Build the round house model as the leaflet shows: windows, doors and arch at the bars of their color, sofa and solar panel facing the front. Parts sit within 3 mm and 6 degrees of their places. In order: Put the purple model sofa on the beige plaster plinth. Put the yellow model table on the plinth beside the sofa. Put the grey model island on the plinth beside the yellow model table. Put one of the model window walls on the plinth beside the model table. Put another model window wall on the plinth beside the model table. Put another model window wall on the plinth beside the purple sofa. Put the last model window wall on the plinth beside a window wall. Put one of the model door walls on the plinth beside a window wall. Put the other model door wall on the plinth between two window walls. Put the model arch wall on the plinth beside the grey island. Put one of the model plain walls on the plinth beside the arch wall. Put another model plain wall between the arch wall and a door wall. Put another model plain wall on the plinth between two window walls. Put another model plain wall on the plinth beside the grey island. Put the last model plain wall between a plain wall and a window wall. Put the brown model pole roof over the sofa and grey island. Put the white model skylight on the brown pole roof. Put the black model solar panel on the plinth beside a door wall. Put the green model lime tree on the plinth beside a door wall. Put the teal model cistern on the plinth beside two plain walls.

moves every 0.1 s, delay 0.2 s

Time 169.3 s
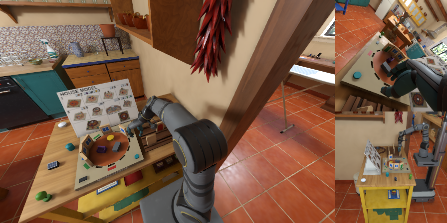C539 R464621346495600499400495492028t513519605i518560606m503560605e518550285

R550501522500522499500
R550501522500523499500
R550501521500523499500
R549500522501523499500
R549501522501523499500e513500494
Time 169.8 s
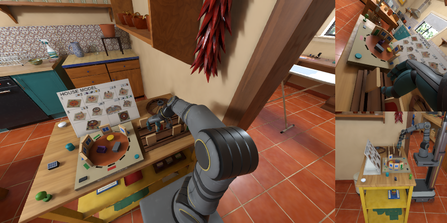C539 R487621356496600500404496528028t513519605i518560606m503560605e529549280

R549501522500523499500
R550501522500523500500
R550500522500523500500
R550501522500523499500
R549501522500523499500
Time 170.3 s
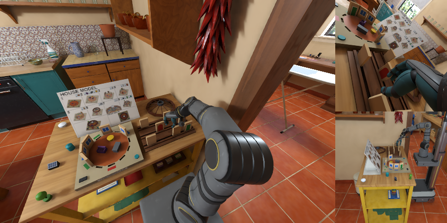C539 R512622366496600502422496563028t513519605i518560606m503560605e533549278

R548501522500522499500
R546501520501521499500
R541501518500519499500
R529500513500514499500
R517500509500508499500
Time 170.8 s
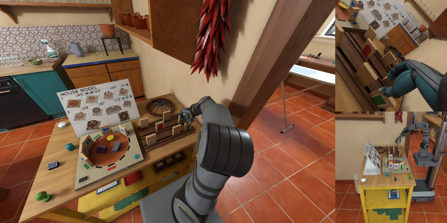C539 R533622375498600503448497585028t513519605i518560606m503560605e528549284

R508500504
hold
hold
hold
hold
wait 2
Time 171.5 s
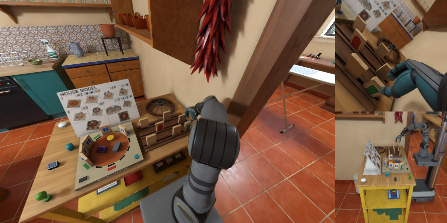C539 R538622377499600503454497589028t513519605i518560606m503560605e526549286

hold
hold
R499501500
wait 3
R500507500500501500500
R500516500
R500525499
R500528500500500501500
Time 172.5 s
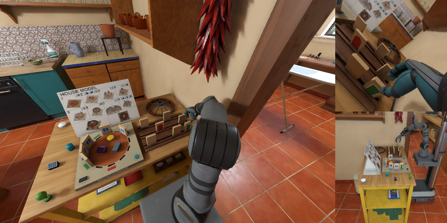C539 R537623377499600503454497589028t513519605i518560606m503560605e526549286

R500524500
R500517500
R500509500
hold
hold
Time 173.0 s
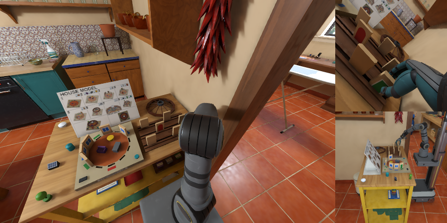C539 R537634377498600503454497589028t513519605i518560606m503560605e521551292

hold
Rt500506501i501496501m500496501
Rt500508500m500495500
Rt500508500i501496500m500495500
Rt501510499i500493499m500494499
Rt501510499i499493499m500494499
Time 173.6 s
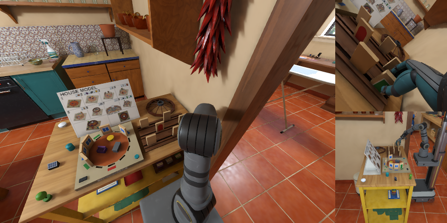C539 R537635377498600503454497589020t513524605i519557607m503556606e521551293

Rt501509499i499494499m500494499
Rt501509498i499493498m500494498
Rt501513496i499492497m500493497
Rt500513496
Rm501494498
